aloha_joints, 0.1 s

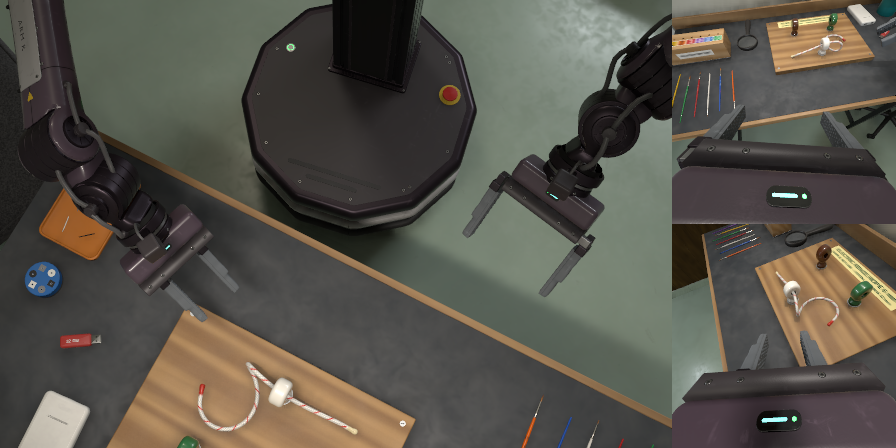R joints 41 32 -51 79 -47 -5 -136, 594 -26 106, 34 70 -63, 88 -47 -6, 46. L joints 16 104 -63 130 8 -13 -106, 437 325 169, 73 -24 -64, -39 -92 -9, 110. Torso joints 815. Camera 737 197 1259, -24 -8 -97, -31 95 -1
[0.275, 1.815, -1.091, 2.261, 0.137, -0.235, -1.849, 1.00, 0.711, 0.559, -0.892, 1.370, -0.815, -0.085, -2.376, 0.42, 0.815]

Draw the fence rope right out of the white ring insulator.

[0.274, 1.816, -1.092, 2.261, 0.138, -0.234, -1.850, 1.00, 0.767, 0.443, -0.936, 1.242, -0.732, -0.138, -2.421, 0.42, 0.815]
